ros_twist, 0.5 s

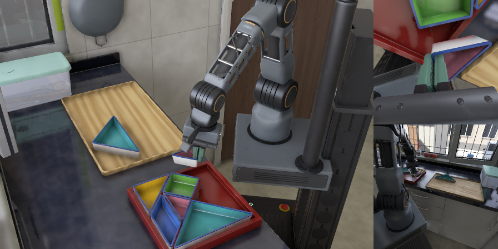R 280 322 95, 9 -1 -100, 98 -15 9, 3. Base. Camera 199 1226 827, 11 -81 -57, -99 -13 1

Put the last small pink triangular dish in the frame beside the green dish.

twist: {linear: {x: -0.024, y: 0.023, z: -0.007}, angular: {x: 0.00, y: 0.00, z: 0.00}}
gripper: {position: 0.000}
cmd_vel: {linear: {x: 0.000, y: 0.000}, angular: {z: 0.000}}
